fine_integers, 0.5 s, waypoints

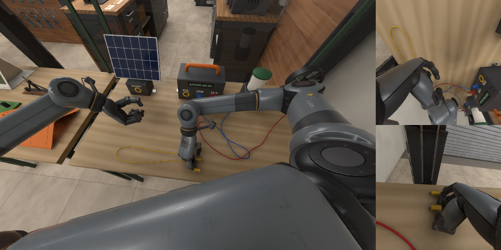R 266 -94 -1, -18 -36 -91, -70 70 -14, 10, tips 17 27 107, 26 65 108, 6 44 75, -13 40 66. L 466 75 157, 14 -98 -17, 27 -13 95, 11, tips 17 -27 108, 26 -66 109, 6 -44 75, -13 -40 67. Base. Head -14 58. Camera 116 -16 545, 51 -13 -85, -24 -97 0
26590,-9386,-138,10295,-26089,3951,1040,1698,2733,10726,2561,6468,10766,560,4377,7504,-1311,4025,6632,46588,7525,15688,17094,3415,-868,1085,1734,-2742,10753,2569,-6580,10857,560,-4374,7463,-1310,-4017,6662,0,0,0,-2452,10177

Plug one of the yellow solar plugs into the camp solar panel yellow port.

26514,-9459,-229,10880,-25967,4117,289,1698,3233,10727,2444,5900,10901,560,4416,7508,-1322,4024,6642,46629,7501,15688,17097,3421,-870,1052,1676,-2723,10745,2535,-6596,10863,560,-4375,7473,-1312,-4017,6672,1,0,0,-2454,10174
